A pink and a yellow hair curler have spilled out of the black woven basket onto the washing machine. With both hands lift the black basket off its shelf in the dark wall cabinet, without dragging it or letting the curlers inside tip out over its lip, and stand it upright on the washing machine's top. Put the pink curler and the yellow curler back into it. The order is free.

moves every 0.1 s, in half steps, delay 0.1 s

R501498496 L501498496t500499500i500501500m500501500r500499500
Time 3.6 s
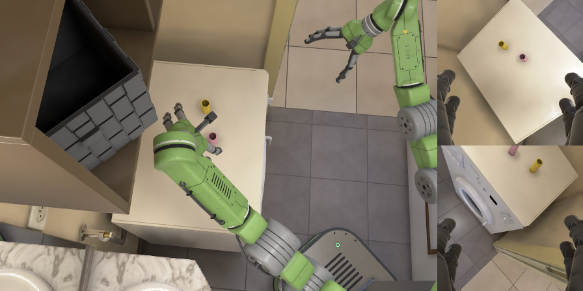C573 R580786408442580486434464566126t518426647i518574647m482574647r482426647e637773352 L484753336507588546567530432126t518574647i518426647m482426647r482574647e530740266

R495492494504496499500t500506500i500494500m500494500r500506500 L501494496502500501500t500495500i500505500m500505500r500495500
R486484491511492499500t500512500i500489500m500489500r500511500 L502486494505500504500i500505500m500505500r500495500
R474474483519486500500t500511500i500489500m500489500r500511500 L503476490508500507500t500497500i500501500m500501500r500499500
R463462476527480500500t500509499i500490499m500490499r500511499 L504466487512500510500t500493502i500511503m500511503r500489503
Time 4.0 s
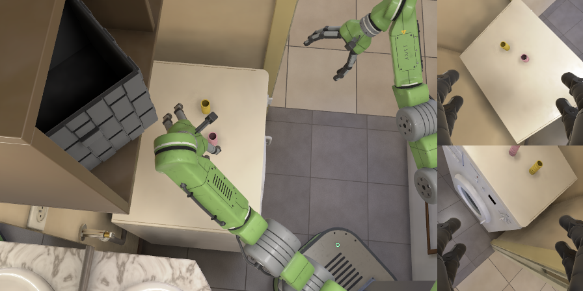C573 R577784407443581488432461562114t518435647i518565647m482565647r482435647e636772351 L484751336506587548566533433122t518569647i518431647m482431647r482569647e530740266

R453448469536474499500t500506500i500489500m500489500r500511500 L508456481515500513500t500499500i500501500m500501500r500499500
R442438463544468499500t500505500i500489500m500489500r500511500 L509446478518502516500t500496501i500509502m500509502r500491502
R436430455549462498500t500506500i500488500m500488500r500512500 L512440474518502516500t500489502i500518502m500518502r500482502
R434424450551460497500t500507500i500489500m500489500r500511500 L513438473519502519500t500502499i500497498m500497498r500503498
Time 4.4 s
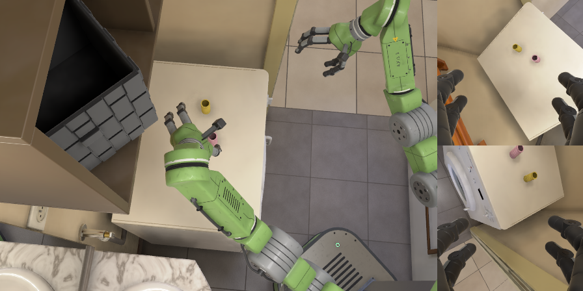C573 R566773401444583499421448533093t518443647i518552647m482552647r482448647e629769347 L485741332497581558562547437112t518565648i518437648m482437648r482563648e531743262

R433422446553460498500t500508500i500489500m500489500r500511500 L515436471519502519500
R436422444553460498500t500508500i500489500m500489500r500511500 L516434469517502518500i500487497m500487497r500513497e493510489
R438422443553462498500t500508500i500495500m500495500r500505500 L514432469518502516500
R441422442555462498500t500509500i500495500m500495500r500505500 L513432471518502516500
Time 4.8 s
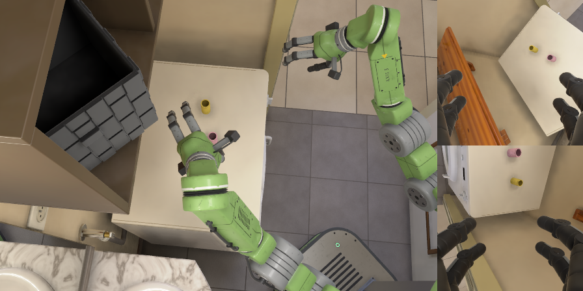C573 R552756390444582515417446486070t518453647i518539647m482539647r482461647e620762339 L488726327487571569553564444118t518568647i518433647m482433647r482567647e532745259

R441422440556462496500t500509500r500502500 L512430468517502518500
R444422439554462494500t500501500i500493499m500493499r500507499e464470453 L515428467515502519500
R446424437554464494500t500509498i500482496m500482496r500518496e467470450 L515426467515500519500
R449424436556464494500t500502500i500498500m500498500r500502500 L516424467514500521500
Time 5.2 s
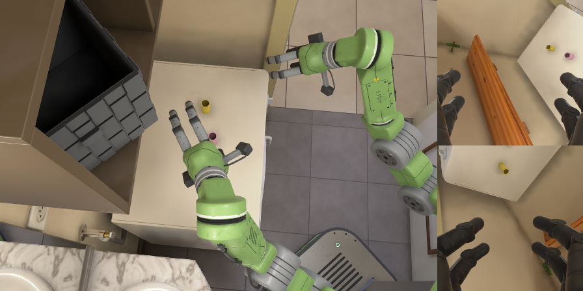C573 R538739378440574531426463444057t518461647i518534646m482534646r482466646e611756330 L490711320479560577543576452120t518568646i518432647m482432647r482568647e531744256

R449426434557466493500t500502500i500505501m500505501r500495501 L517424465514498523500
R452426433557468493500t500499501 L520422464514498523500
R452426431557468491500e482494471 L522422463514496523500e503476484
R455426429557468491500e479496474 L523424461514494523500e505476483
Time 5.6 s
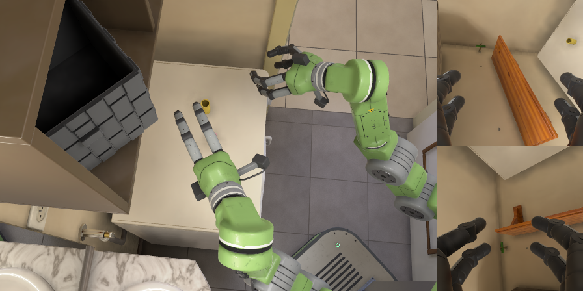C573 R527723364435562544443498418054t518464647i518534647m482534647r482466647e605750318 L493694313469548582530587461120t518568646i518432647m482432647r482568647e530739252

R457426428558470489500 L523426459512494523500
R458426426560472489500r500499500 L521428458512492521500
R460426427560472489500 L514432460511490520500
R462428427560474489500 L508436461509490518500
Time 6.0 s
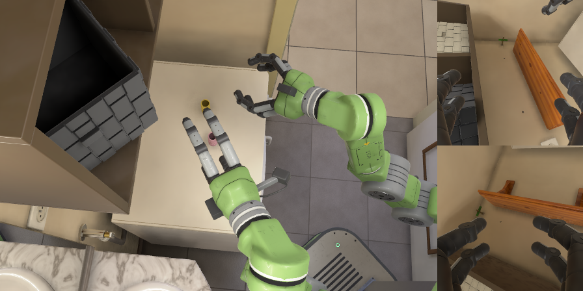C573 R517707348428546552464539415055t518464647i518535647m482535647r482464647e598746306 L496678304458534584517594470120t518568646i518432647m482432647r482568647e531734248

R462428427560474489500 L500440460508488515500
R462430427560476487500 L491444462507488511500
R464430426562478488500 L480446462506486506500
R464432426562478488500 L471448459505486504500
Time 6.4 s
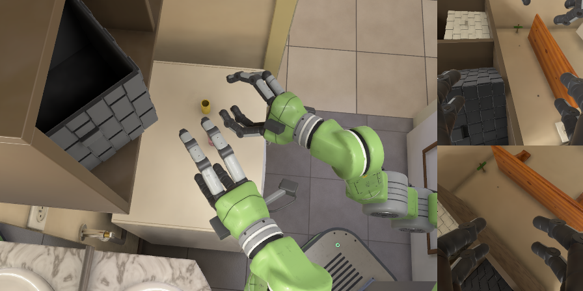C573 R507691333422530555484576437055t518464647i518535647m482535647r482464647e594740295 L494666296448526581511597476120t518568646i518432647m482432647r482568647e530727244

R466436427560480489500 L466452460504486501500
R469438430557484491500 L463458463503486499500
R475446440551486491500 L465464466503486497500
R482456450542488492500 L469470472503488497500
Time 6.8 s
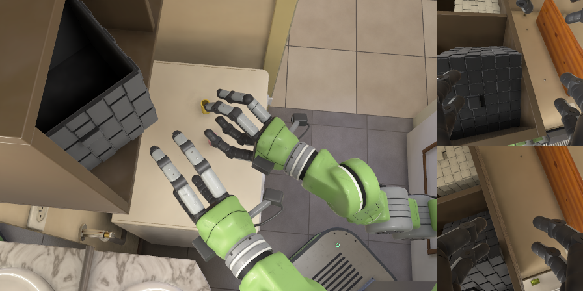C573 R500677317417513554498597475055t518464647i518535647m482535647r482464647e592735285 L485656287440525576514597479120t518568646i518432647m482432647r482568647e528718239

R489468461531492495500 L477476478503492499500
R494476471521494498500 L488484486501494498500
R498486485513496500500 L495490490
Re515488498 Le490502499
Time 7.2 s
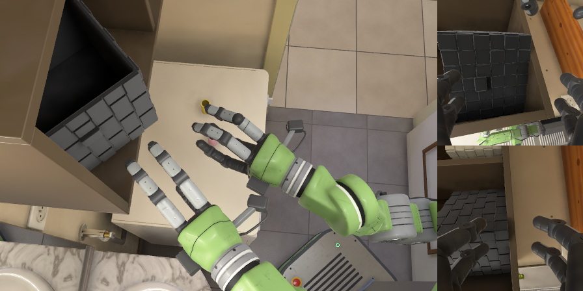C573 R496670309414505551503600496055t518464647i518535647m482535647r482464647e592732281 L480652283436526573517597481120t518568646i518432647m482432647r482568647e524713237

R504498499
hold
hold
hold
R504498499
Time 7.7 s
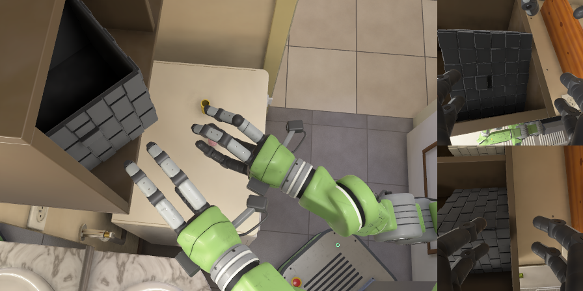C573 R496670309414504551503600496055t518464647i518535647m482535647r482464647e594731281 L480652283436525573517597481120t518568646i518432647m482432647r482568647e523712236

R509498499 L507496498
L509496499
hold
hold
hold
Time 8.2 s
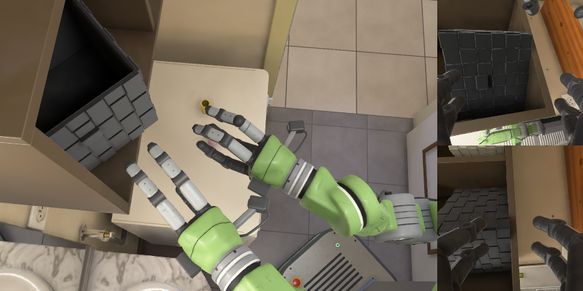C573 R497670309414504551503600496055t518464647i518535647m482535647r482464647e594731281 L480651282436525573517597481120t518568646i518432647m482432647r482568647e524712236

R502496501
R504488499 L504488501e495492503
R506472500e499476502 L504472499e493478502
R506456500e498460499 L506456500e493462502
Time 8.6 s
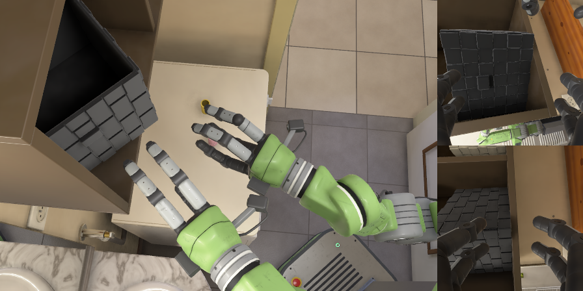C573 R496668309414504551503600496055t518464647i518535647m482535647r482464647e594730281 L480650283436525573517597481120t518568646i518432647m482432647r482568647e523711236

R506446500e498448499 L507448498e496452501
R505442497e498442499 L506440500e500446500
R504444499e498444499 L504442499e502446501
R504448499e498448499 L504448499e500452500
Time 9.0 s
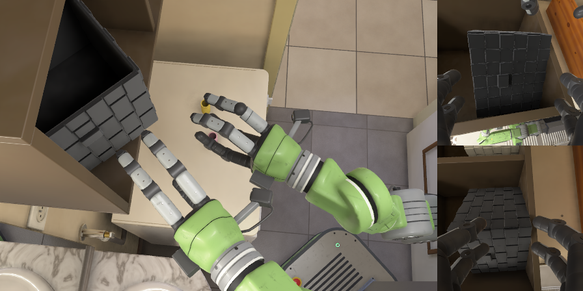C573 R497657309414504551503600496055t518464647i518535647m482535647r482464647e594719281 L480638282436525573517597481120t518568646i518432647m482432647r482568647e523701236

R504454501e498454499 L504456499e497460501
R504464499e498466499 L504464501e495470503
R504480499e498480499 L504480501e493482502
Re498492499 Le493496502
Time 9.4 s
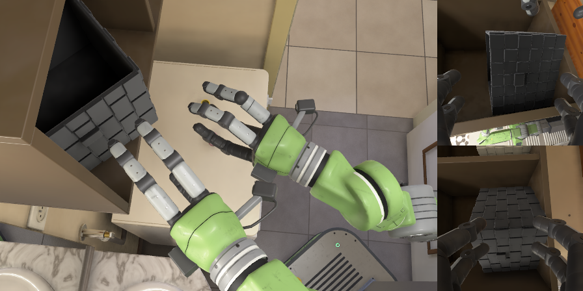C573 R497648309414505551503600496055t518464647i518535647m482535647r482464647e594710281 L480630283436525573517597481120t518568646i518432647m482432647r482568647e523691236

hold
hold
hold
R504498501 L504496499
R495500509 L495500509
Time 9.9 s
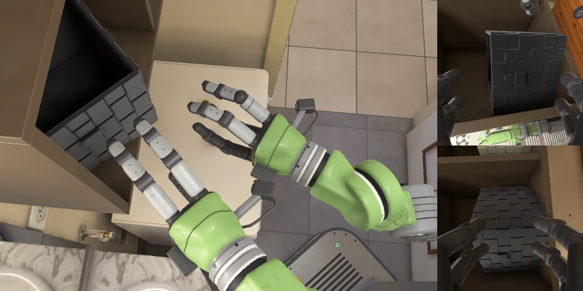C573 R496648309414505551503600496055t518464647i518535647m482535647r482464647e594709281 L480630283436525573517597481120t518568646i518432647m482432647r482568647e523690237

R486502519 L483506520
R473504527 L470512530500498500500
R463506532500502500500 L459516538
R460506536 L457518539
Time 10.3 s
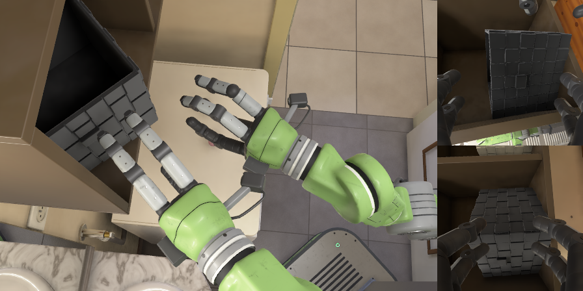C573 R493649312414505551503600496055t518464647i518535647m482535647r482464647e592708283 L476631286436525572517597481120t518568646i518432647m482432647r482568647e521692240

R460506534500500500500 L457518537
R463502530 L460516536
R468498530 L465514533
R475498526 L473510525
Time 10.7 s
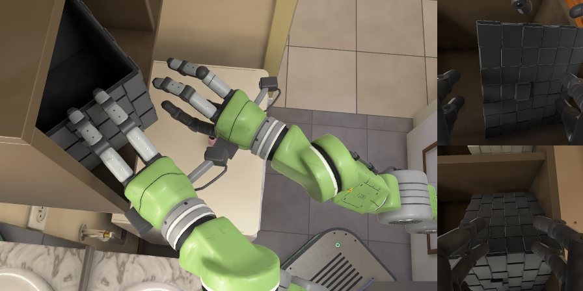C573 R482650320415505552504600496055t518464647i518535647m482535647r482464647e589704287 L465636295436526572517597481120t518568646i518432647m482432647r482568647e519695245

R484498518 L483508520
R495498509 L493504510
hold
hold
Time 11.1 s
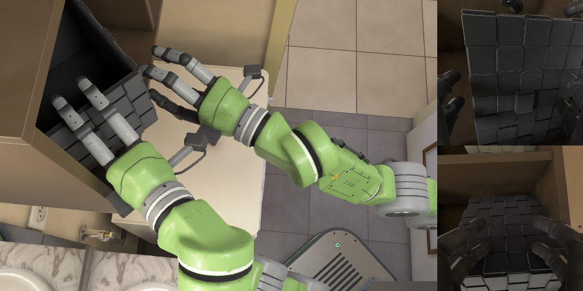C573 R478650324414505552504600496055t518464647i518535647m482535647r482464647e587701290 L460638299436525572517597481120t518568646i518432647m482432647r482568647e518696248

hold
hold
hold
Lt500491501i500508501m500508501r500492501
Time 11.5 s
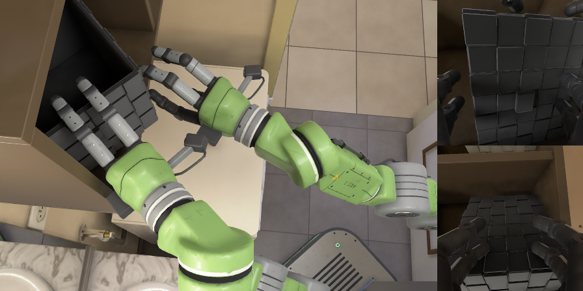C573 R478650324414505551503600496055t518464647i518535647m482535647r482464647e587701289 L460638299436525572517597481120t518568646i518432647m482432647r482568647e517696248

Lt500490502i500515503m500515503r500485503
Lt500490502i500515503m500515503r500485503
Lt500492501i500513502m500515502r500485502
Li500508500m500513501r500485501
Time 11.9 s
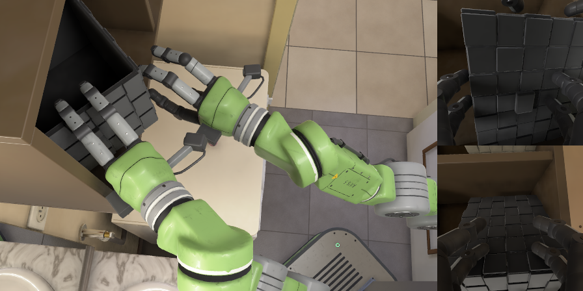C573 R478650324414505551504600496055t518464647i518535647m482535647r482464647e587701290 L460638299436525572517597481096t518558648i518446649m482446649r482554649e517696248

Lt500495499i500506499m500510500r500487500
Lt500495499i500505499m500510500r500490500
Lt500495499i500505499m500513500r500490499
Lt500495499i500506499m500514500r500487499
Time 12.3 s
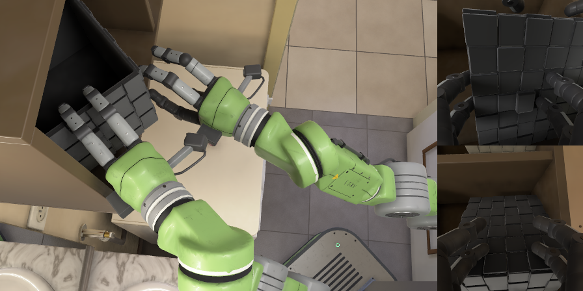C573 R478650324414505551503600496055t518464647i518535647m482535647r482464647e587701290 L460638299436525572517597481081t518550648i518453649m482453649r482543650e518696248

Li500507499
Li500508499m500511500r500490500
Li500509499r500491500
Li500510499
R499500496
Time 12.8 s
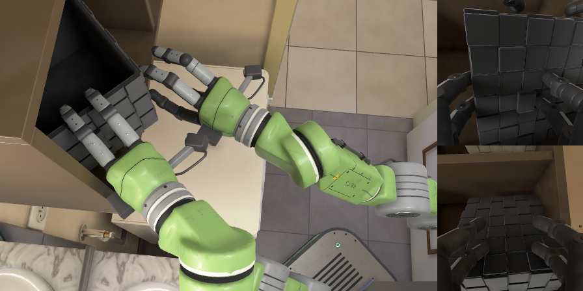C573 R478650324414505551503600496055t518464647i518535647m482535647r482464647e587701290 L460637299435526572517597481074t518546647i518456648m482455650r482541649e518696248

R494498492
R494498492 L503502503
R497498495
R497498495
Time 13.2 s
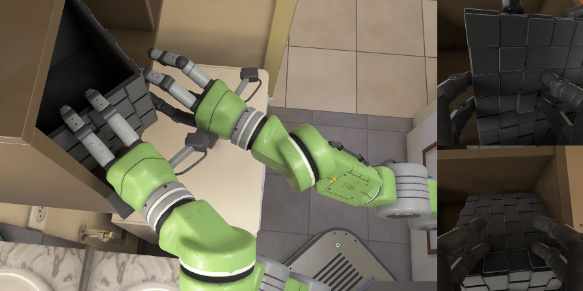C573 R476650323415505552503600496055t518464647i518535647m482536647r482465646e586700289 L460637299435526572517597481073t518546647i518457647m482456650r482541649e518696248

R497496495 L505500506
R499492496 L506496506
R503486497r500498500 L508490507
R506480500r500496501e497486503 L512484510
